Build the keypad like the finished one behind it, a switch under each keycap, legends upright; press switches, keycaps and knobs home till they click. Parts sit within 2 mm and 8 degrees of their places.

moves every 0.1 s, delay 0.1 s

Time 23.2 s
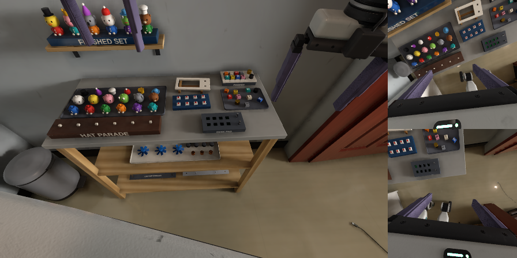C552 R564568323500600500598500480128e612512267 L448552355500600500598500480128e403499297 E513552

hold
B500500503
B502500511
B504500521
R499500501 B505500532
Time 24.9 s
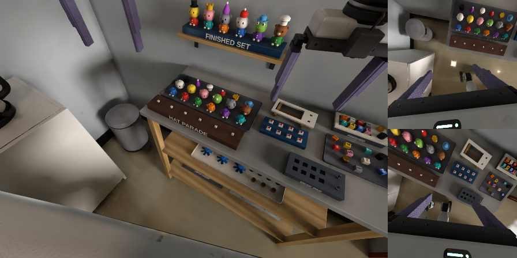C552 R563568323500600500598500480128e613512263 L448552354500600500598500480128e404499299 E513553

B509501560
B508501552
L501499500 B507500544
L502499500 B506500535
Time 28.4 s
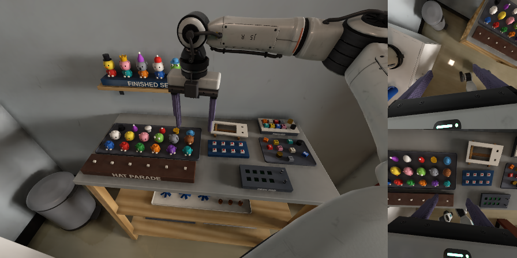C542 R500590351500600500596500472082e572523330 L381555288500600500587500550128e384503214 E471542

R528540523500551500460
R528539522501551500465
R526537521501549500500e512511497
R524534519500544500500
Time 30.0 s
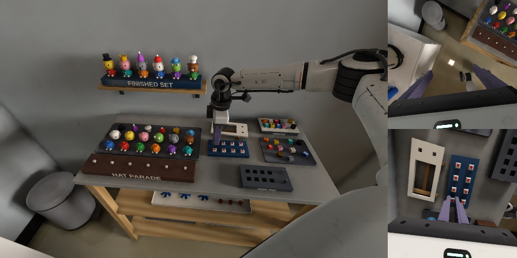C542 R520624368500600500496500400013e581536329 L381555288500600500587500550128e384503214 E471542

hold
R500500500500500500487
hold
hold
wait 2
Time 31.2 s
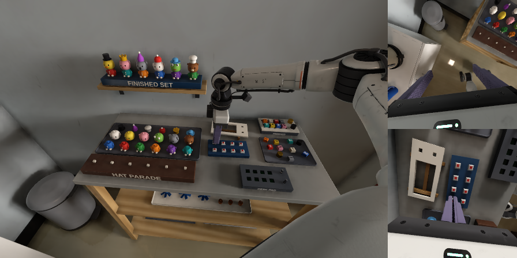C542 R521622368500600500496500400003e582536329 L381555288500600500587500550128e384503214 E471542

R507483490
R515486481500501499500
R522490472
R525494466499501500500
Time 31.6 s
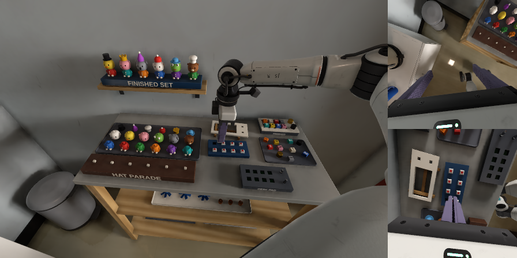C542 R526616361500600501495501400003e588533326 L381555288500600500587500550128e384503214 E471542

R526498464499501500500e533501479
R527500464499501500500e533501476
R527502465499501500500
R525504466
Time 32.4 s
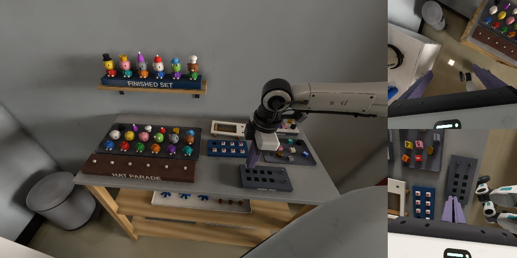C542 R547618334500600500493500400003e614537306 L381555288500600500587500550128e384503214 E471542

R501507498
R500504500
hold
hold
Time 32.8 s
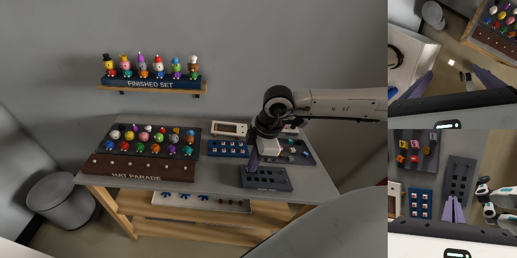C542 R547621333500600500493500400003e615538305 L381555288500600500587500550128e384503214 E471542

hold
R499501501
R499502502
R499502501
R499502500
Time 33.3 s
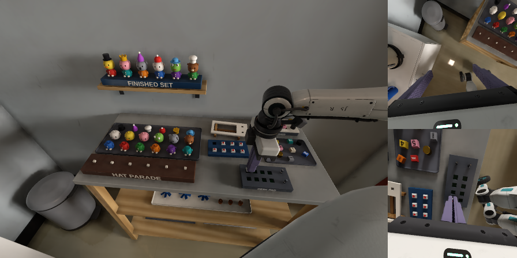C542 R547621334500600500493500400003e615538306 L381555288500600500587500550128e384503214 E471542

R500503500
R500504500
R500506500
R500509500
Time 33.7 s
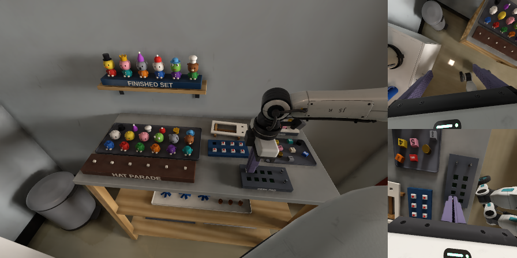C542 R547622334500600500493500400003e615538306 L381555288500600500587500550128e384503214 E471542

R500511500
R500515500
hold
R501516499
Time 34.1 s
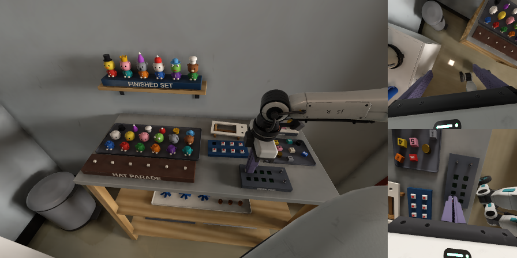C542 R547623335500600501493501400003e614538307 L381555288500600500587500550128e384503215 E471542

hold
hold
R500508499
R500501500499500500510
R500500499499500500500
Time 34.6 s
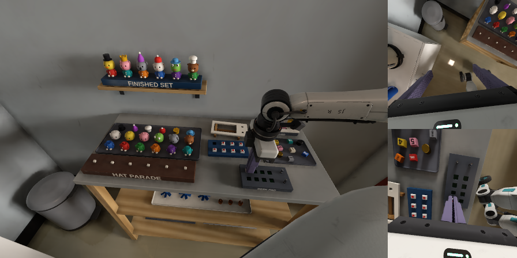C542 R547623334500600501493501400003e615538306 L381555288500600500587500550128e384503214 E471542

R500499500
hold
hold
R500500500
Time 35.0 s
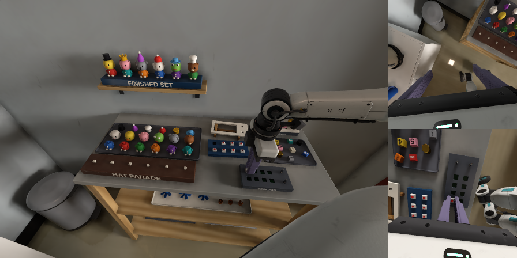C542 R547623334500600500493500400013e614538306 L381555288500600500587500550128e384503214 E471542

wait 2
R500491500
R500483501
R497485506
R493491513
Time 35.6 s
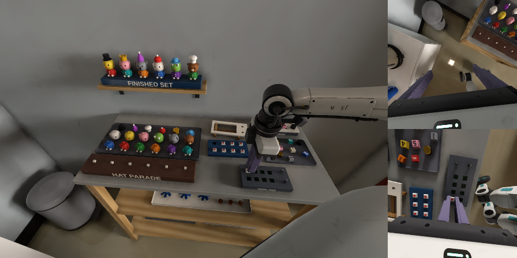C542 R547619334500600500493500400013e615538305 L381555288500600500587500550128e384503214 E471542

R487495525e484493518
R482498535500499500500e475489525
R479500541
R478500544500499500500
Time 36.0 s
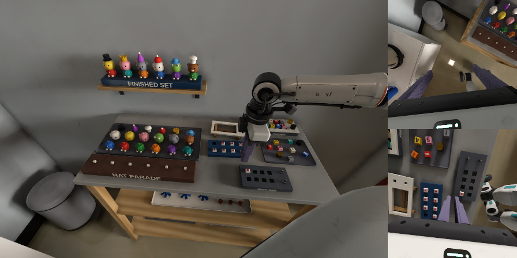C542 R543617342500600500493500400013e608535313 L381555288500600500587500550128e384503214 E471542

R479501543
R481503539501499500500
R486506528
R491509517
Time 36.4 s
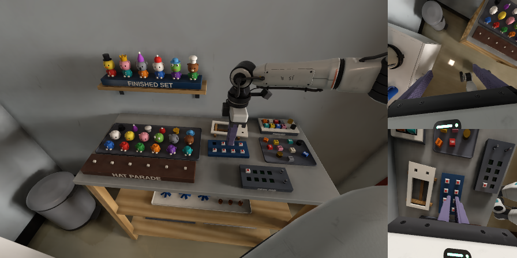C542 R532617363501600499495499400013e593533323 L381555288500600500587500550128e384503214 E471542

R497509508
R499506503
R500503500
hold
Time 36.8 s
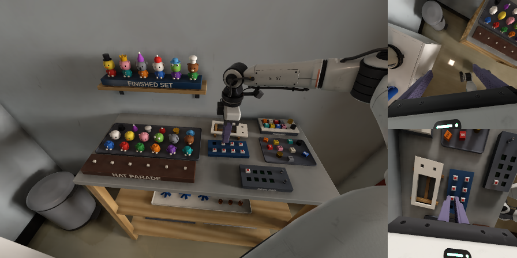C542 R529620368501600500495500400013e589535326 L381555288500600500587500550128e384503214 E471542

hold
hold
R501506500500499500500
R501512500
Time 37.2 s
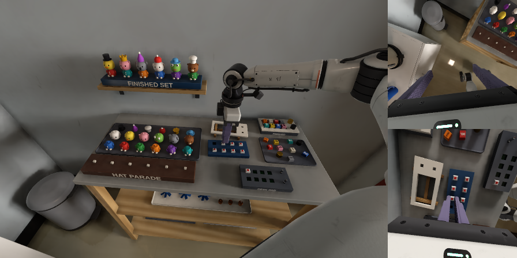C542 R529621367500600500495500400013e589535326 L381555288500600500587500550128e384503214 E471542

R500511500500499500500
R499505500
R500502500
hold
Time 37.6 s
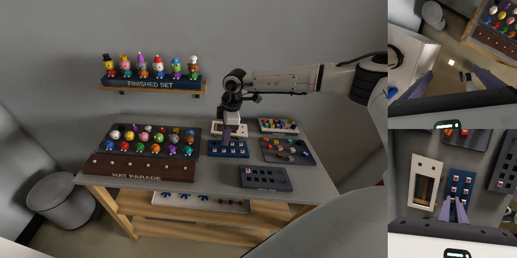C542 R529625367500600500497500400013e588536326 L381555288500600500587500550128e384503214 E471542

hold
R500500500500500500487
hold
hold
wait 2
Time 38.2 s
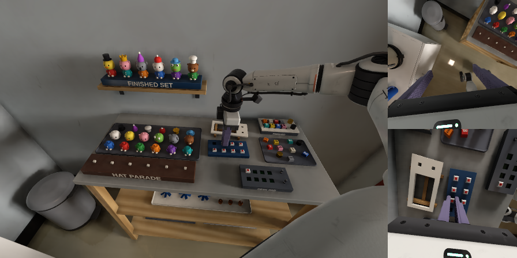C542 R530625368500600500497500400004e588536326 L381555288500600500587500550128e384503214 E471542

hold
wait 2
R500494500
R501486499
R503482496
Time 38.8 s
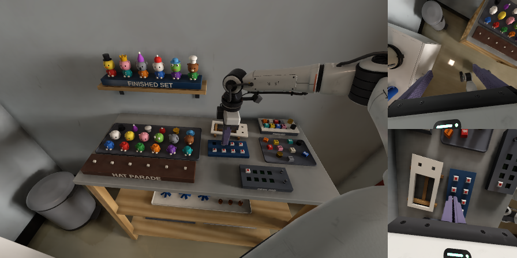C542 R530624367500600500497500400003e589536326 L381555288500600500587500550128e384503214 E471542

R507482490
R512485481500501500500
R518490472
R522495467499501500500e530499479
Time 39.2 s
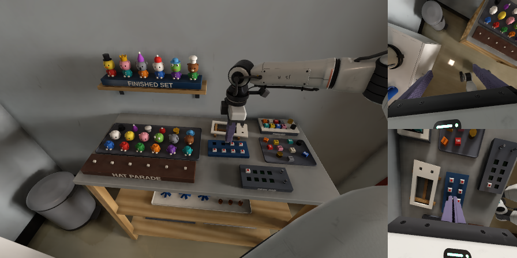C542 R533616363500600501496501400003e595534322 L381555288500600500587500550128e384503214 E471542

R524499465499501500500e531501476
R524500465499501500500
R524501465
R522503467499501500500
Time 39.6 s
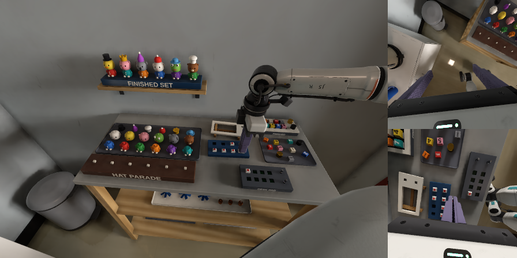C542 R543615348500600501494501400003e609535312 L381555288500600500587500550128e384503214 E471542

R520506469
R515510478499501499500
R509512487
R504510494
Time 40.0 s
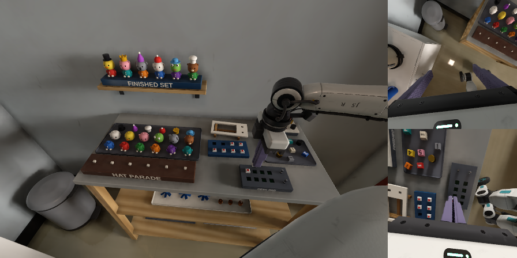C542 R552617335500600500493500400003e618539301 L381555288500600500587500550128e384503214 E471542

R501507498
hold
hold
hold
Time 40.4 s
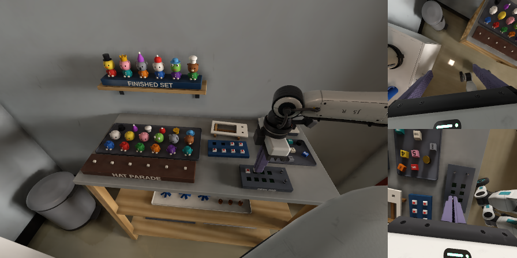C542 R553621333500600499493500400003e619539300 L381555288500600500587500550128e384503214 E471542

R500502501
R500504501
R500504500
R500504500
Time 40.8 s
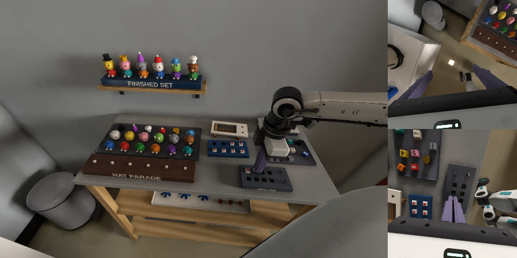C542 R553622334500600500493500400003e619539301 L381555288500600500587500550128e384503214 E471542

R500507499
R500510500
R500512500
R500515500
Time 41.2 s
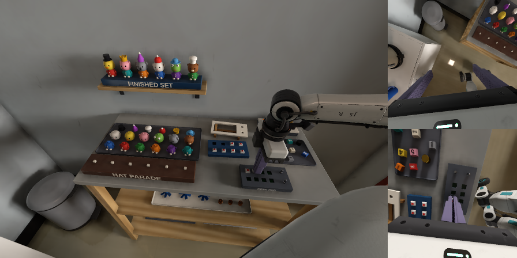C542 R553624334501600500493500400003e618539302 L381555288500600500587500550128e384503215 E471542

R501516500
hold
hold
R501516500500500500500
hold
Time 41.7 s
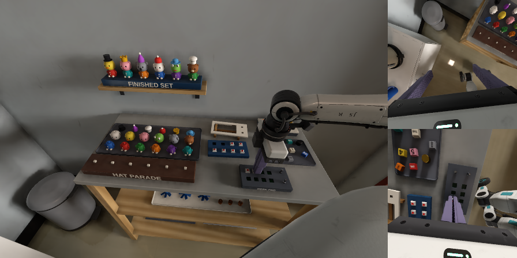C542 R553624334500600500493500400003e619539302 L381555288500600500587500550128e384503215 E471542

hold
R500508500
R500501500499500500510
R500500500
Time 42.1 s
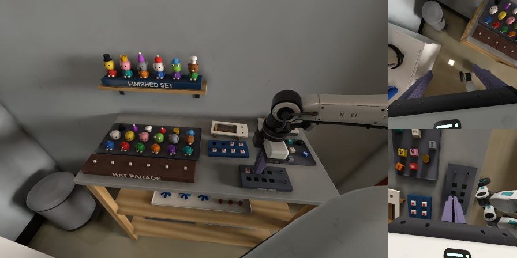C542 R553623334500600500493500400003e619539301 L381555288500600500587500550128e384503214 E471542

hold
hold
hold
hold
hold
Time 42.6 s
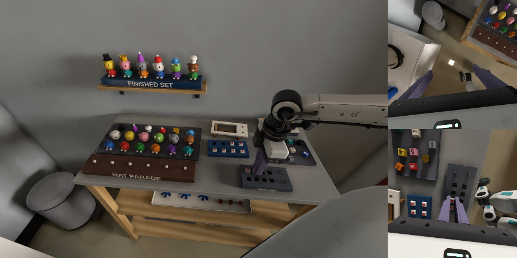C542 R553623333500600500493500400013e619539301 L381555288500600500587500550128e384503214 E471542

R500491500
R500483501
R498484506
R495491513
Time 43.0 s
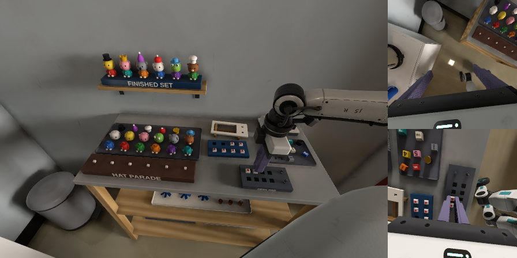C542 R553619334500600500493500400013e619539300 L381555288500600500587500550128e384503214 E471542

R489496525
R485498535500499500500e479491526
R482499541e473489529
R482500544500499500500
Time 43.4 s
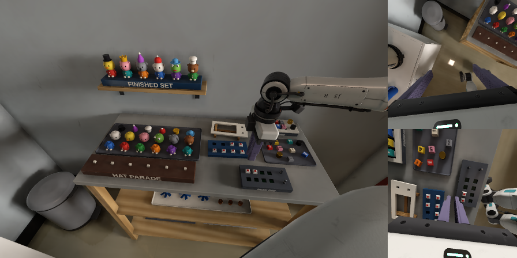C542 R549617344500600500494500400013e613537308 L381555288500600500587500550128e384503214 E471542

R482501543
R484503539501499500500
R488506528
R493509517
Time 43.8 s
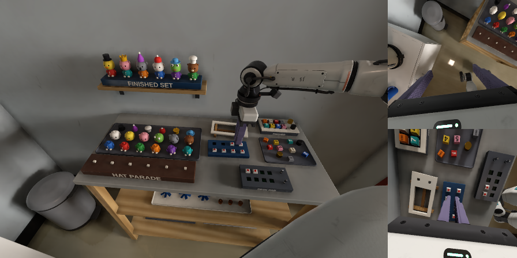C542 R540618364500600499495499400013e600534319 L381555288500600500587500550128e384503214 E471542

R497509508
R500507502
R500503500
hold
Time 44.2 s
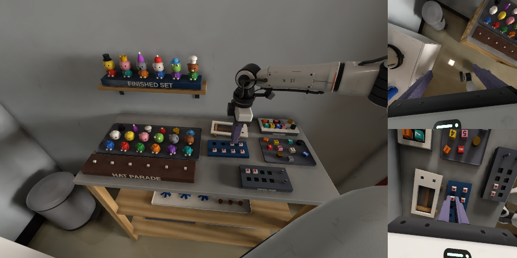C542 R538621367500600500496500400013e595535322 L381555288500600500587500550128e384503214 E471542

hold
hold
R501506500
R501511500500499500500
R500510500
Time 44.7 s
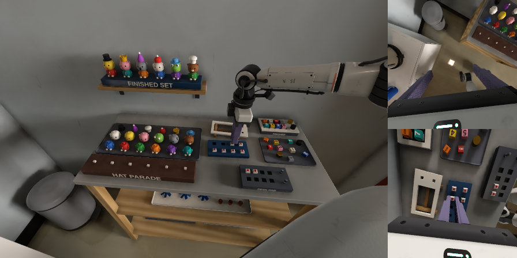C542 R539622367500600500496500400013e596536322 L381555288500600500587500550128e384503214 E471542

R500506500
hold
hold
R500500500500500500487
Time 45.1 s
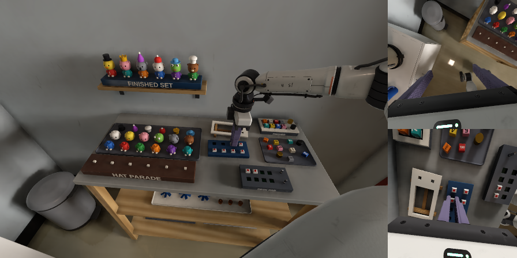C542 R539625367500600500496500400013e595536322 L381555288500600500587500550128e384503214 E471542

hold
hold
hold
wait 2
R500493500
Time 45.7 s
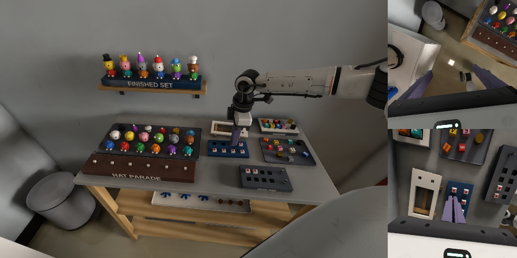C542 R539625367500600500496500400003e595536322 L381555288500600500587500550128e384503214 E471542

R501486499
R503481494
R507480487
R515485475499501500500
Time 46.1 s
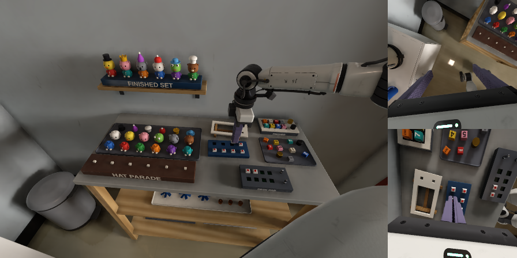C542 R539620366500600500497500400003e597535321 L381555288500600500587500550128e384503214 E471542

R522492464499502500500
R525497458
R526500455499501500500
R526502456499501500500
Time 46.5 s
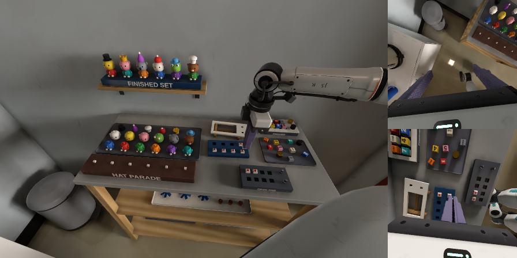C542 R548615352500600501495501400003e610536310 L381555288500600500587500550128e384503214 E471542

R524505460499501500500
R517510471
R510514483
R505512492
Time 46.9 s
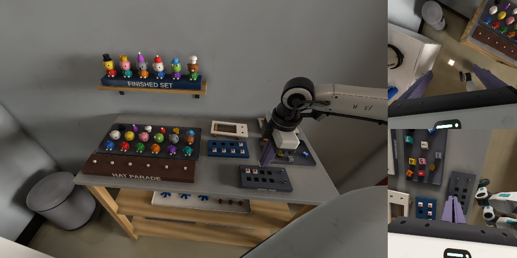C542 R558617335500600501493501400003e622540296 L381555288500600500587500550128e384503214 E471542

R501507498500501500500
R500503500
hold
hold
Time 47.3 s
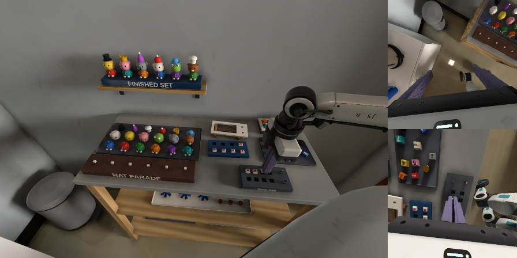C542 R560621333500600500493500400003e623540294 L381555288500600500587500550128e384503214 E471542

R500502500
R499503500
R499504500
R500505500
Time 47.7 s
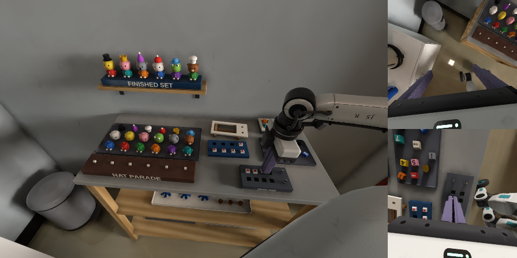C542 R559622333500600500493500400003e623540294 L381555288500600500587500550128e384503214 E471542

R500507500500499500500
R500509500
R500512500
R501515500
